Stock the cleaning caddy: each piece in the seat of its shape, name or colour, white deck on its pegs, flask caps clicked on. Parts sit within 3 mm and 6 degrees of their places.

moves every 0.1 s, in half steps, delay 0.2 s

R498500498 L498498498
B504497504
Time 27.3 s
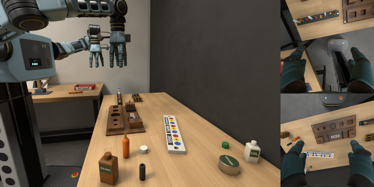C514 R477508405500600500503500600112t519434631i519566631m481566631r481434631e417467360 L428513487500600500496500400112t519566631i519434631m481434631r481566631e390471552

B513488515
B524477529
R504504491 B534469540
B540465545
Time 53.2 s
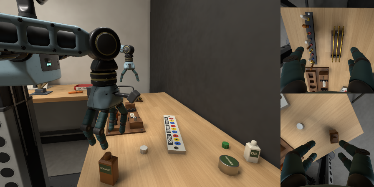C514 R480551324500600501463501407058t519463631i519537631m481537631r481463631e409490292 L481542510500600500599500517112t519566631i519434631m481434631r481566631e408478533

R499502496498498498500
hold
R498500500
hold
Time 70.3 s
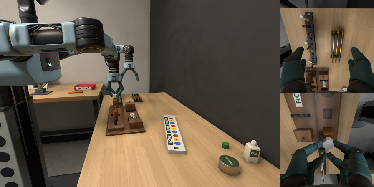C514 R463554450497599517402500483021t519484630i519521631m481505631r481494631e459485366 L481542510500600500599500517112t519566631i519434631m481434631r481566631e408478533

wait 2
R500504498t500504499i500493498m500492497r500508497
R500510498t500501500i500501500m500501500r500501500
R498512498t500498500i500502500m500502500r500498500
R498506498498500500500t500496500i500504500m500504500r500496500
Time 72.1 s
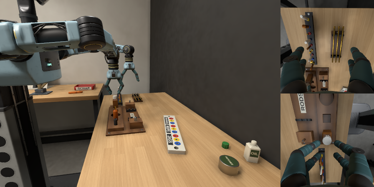C514 R462551451500600500402500483033t519476631i519525631m481524631r481475631e457482375 L481542510500600500599500517112t519566631i519434631m481434631r481566631e408478533

Rt500504500m500495500r500506500
Rt500504500i500495500m500496500r500505500
R498500498t500504500i500496500m500496500r500504500
Rt500504500i500496500m500495500r500505500
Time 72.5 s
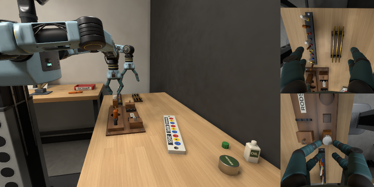C514 R462551451501600500402500482024t519480631i519520631m481519631r481481631e457482375 L481542510500600500599500517112t519566631i519434631m481434631r481566631e408478533

Rt500504500i500496500m500495500r500505500
Rt500504500i500496500m500496500
Rt500504500i500496500m500496500r500505500
Rt500504500i500496500m500496500r500505500
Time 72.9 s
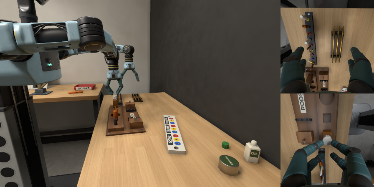C514 R462552451501600500402501482014t519485631i519515631m481514631r481487631e457482376 L481542510500600500599500517112t519566631i519434631m481434631r481566631e408478533

Rt500504500i500496500m500496500r500505500
Rt500504500i500496500m500496500r500505500
R500506498t499504500i500496500m500496500r500505500
R500512498t499504500i500496500m500496500r500504500
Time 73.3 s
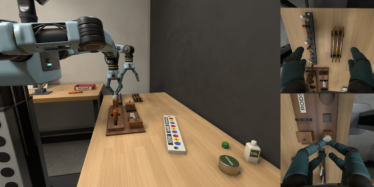C514 R462552451501600500402501482006t519489631i519511631m481510631r481491631e457482376 L481542510500600500599500517112t519566631i519434631m481434631r481566631e408478533

R498518498t500504500i500496500m500495500
R497518496t500502499i500496498m500495498r500505498
R497522496t500511494i500482491m500480490r500520489
R499526496t500520488i500470480m500468478r500533477
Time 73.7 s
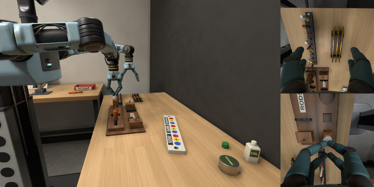C514 R462553451501600500402501483000t519494631i519507631m481507632r481494632e457482376 L481542510500600500599500517112t519566631i519434631m481434631r481566631e408478533

R500528498t500523485i500465474m500464471r500537470
R500528498i500466475m500464472r500536471
hold
R502528498
